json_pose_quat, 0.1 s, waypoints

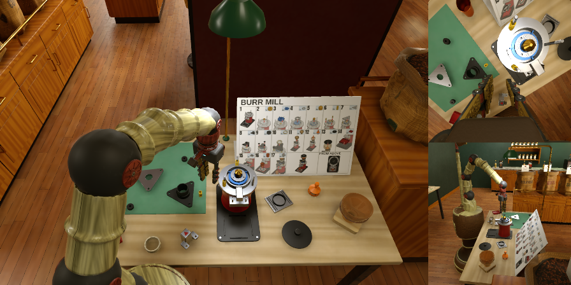R 313 -380 227, 0 -1 -100, -88 -48 0, 32. Base. Camera -230 -119 1084, 59 -31 -75, -47 -88 -1
{"arm": {"position": [0.313, -0.380, 0.227], "rotation": [0.003, 0.860, -0.510, 0.000], "gripper": 0.032}, "base": [0.000, 0.000, 0.000]}

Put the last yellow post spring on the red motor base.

{"arm": {"position": [0.331, -0.364, 0.183], "rotation": [0.003, 0.789, -0.615, -0.001]}, "base": [0.000, -0.001, 0.000]}
